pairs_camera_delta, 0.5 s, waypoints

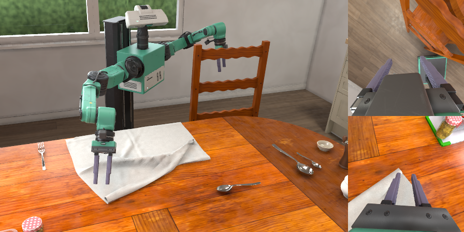R -252 226 1186, -3 98 -20, -100 -4 -1, 30. L 285 -290 2029, 13 90 42, -42 43 -80, 80. Camera 1552, 4 -89 -45

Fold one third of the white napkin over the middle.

R: position x=-5 y=+6 z=-2 rotation rx=-0.1 ry=+0.5 rz=+0.1 | L: position x=+0 y=+0 z=+0
